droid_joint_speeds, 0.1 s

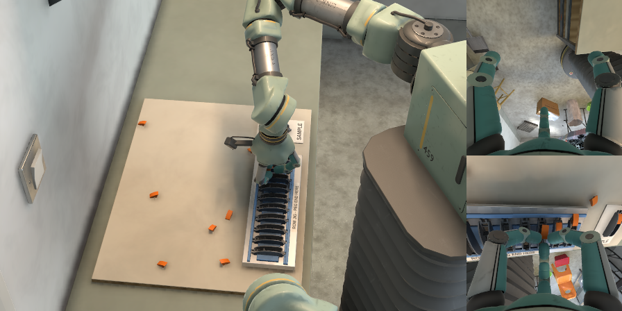R joints 94 63 -129 136 -141 91 11, 287 -339 875, -8 -19 -98, -76 -62 18, 10, tips 0 -13 133, 11 8 133, -10 6 131. L joints 107 47 -98 92 -117 115 -84, 522 292 1106, 0 0 -100, 0 -100 0, 142, tips 0 82 147, 71 -41 147, -71 -41 147. Torso joints 419. Base. Camera 722 750 2113, -21 -67 -71, -95 31 -1

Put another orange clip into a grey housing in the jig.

[0.00, 0.00, 0.00, 0.00, 0.00, 0.00, 0.00, 0.95, 0.000, 0.000, 0.000, 0.000, 0.000, 0.000, 0.000, 0.000, 0.000, 0.00, 0.00, 0.00, 0.01, 0.00, 0.00, 0.00, 0.00, 0.000, 0.000, 0.000, 0.000, 0.000, 0.000, 0.000, 0.000, 0.000, 0.000, 0.000, 0.000, 0.00]
